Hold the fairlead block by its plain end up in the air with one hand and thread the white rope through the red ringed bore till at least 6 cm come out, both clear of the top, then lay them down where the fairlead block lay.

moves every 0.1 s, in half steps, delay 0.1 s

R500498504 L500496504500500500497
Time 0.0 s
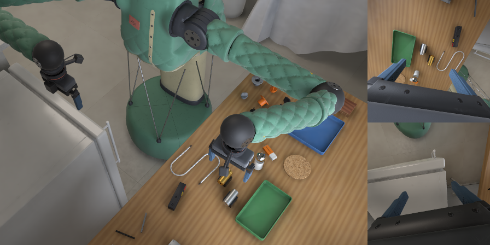C557 R405765447500600500581500442110e317726536 L538765382500600500418500558110e627766452

L492498502
L482504500500500500487
L462512498500498498500
L438524492502496498488
R498496502 L418534490502492498500
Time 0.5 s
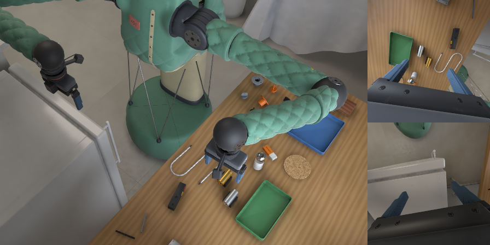C557 R405765447500600500581500442110e317726536 L532768381501600501418500557087e627759452

L408546488504490498487
L404558486504490498500e428376464
L408566486504488498488e420408454
L416578488506488500500
L426586490504488500495
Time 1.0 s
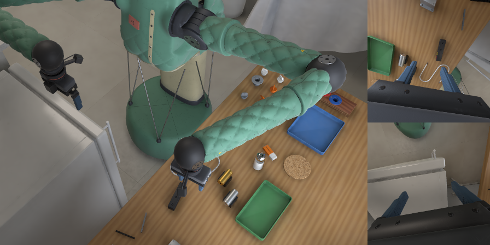C557 R405765446500600500581500442110e317726535 L506786377504600506412501548060e609723444

L442590494504490500500
L460588496504492500500
L474582500
L484566502500498500500
L494546502
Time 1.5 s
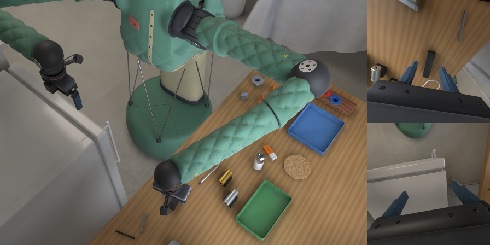C557 R405765446500600500581500442110e317726535 L496807375505599510410500543055e598719436

L498526502
L500512502
L500502502
hold
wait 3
L500494504
